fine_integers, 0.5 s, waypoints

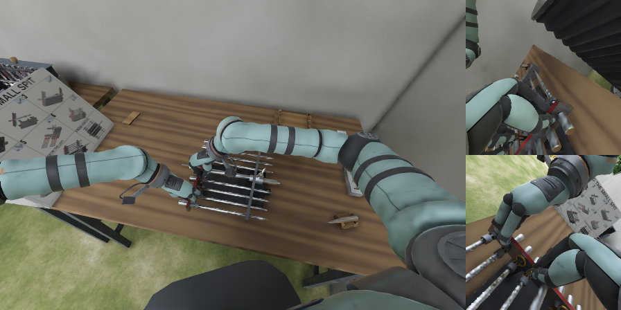R 443 -18 113, 0 0 -100, 35 94 0, 0, tips 13 34 104, 17 43 106, 3 42 105. L 381 31 91, 10 -15 -98, 46 89 -9, 2, tips 14 -33 104, 17 -47 104, 1 -47 105. Base. Camera 110 -20 614, 60 -17 -78, -25 -97 2
44256,-1842,11309,5608,30874,41,0,1329,3388,10386,1720,4305,10565,257,4231,10548,38129,3130,9096,6992,29227,-1806,155,1358,-3307,10361,1681,-4727,10381,122,-4717,10549,0,0,0

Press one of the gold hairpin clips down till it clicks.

44297,-1788,10937,5610,30880,25,0,1415,4839,9796,1673,3196,10056,425,3804,10328,38174,3156,9183,6933,29250,-1807,0,1452,-4295,9965,1722,-4266,10194,360,-4051,10152,2,1,0
